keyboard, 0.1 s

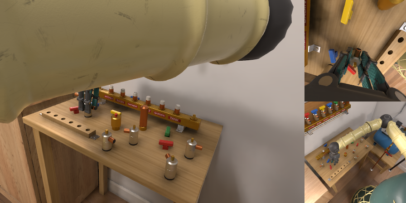R -218 323 641, -11 99 4, -36 0 -93, 26. Camera 1131, 4 40 91, 100 -9 0

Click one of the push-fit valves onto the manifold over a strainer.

> r5 e1 x8
